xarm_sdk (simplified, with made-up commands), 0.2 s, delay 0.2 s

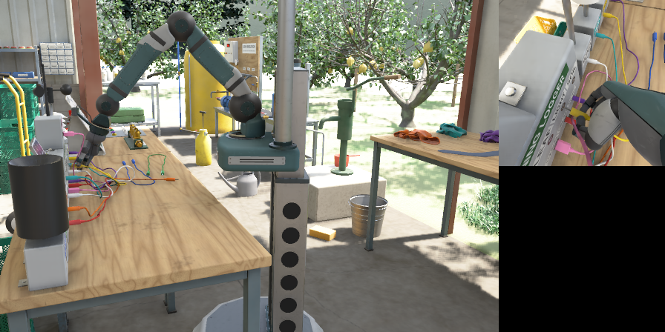R 620 120 92, 30 65 -70, 22 -76 -61, 0, tips 17 37 106, 19 57 108, 7 44 63. Base. Camera 65 1558 482, -1 -97 -25, -100 1 1
arm.set_servo_cartesian([620.1, 119.9, 91.7, -139.1, -21.7, -1.6])
arm.set_gripper_position(0)
arm.move_thumb(16.8, 36.7, 106.0)
arm.move_index(18.8, 56.8, 107.7)
arm.move_middle(6.5, 44.5, 63.1)
base.move(0.0, 0.0, 0.0)

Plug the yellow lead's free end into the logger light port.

arm.set_servo_cartesian([626.4, 120.4, 93.6, -139.0, -21.7, -1.6])
arm.set_gripper_position(4)
arm.move_thumb(22.3, 65.4, 83.8)
arm.move_index(24.8, 29.6, 85.4)
arm.move_middle(6.5, 44.5, 63.0)
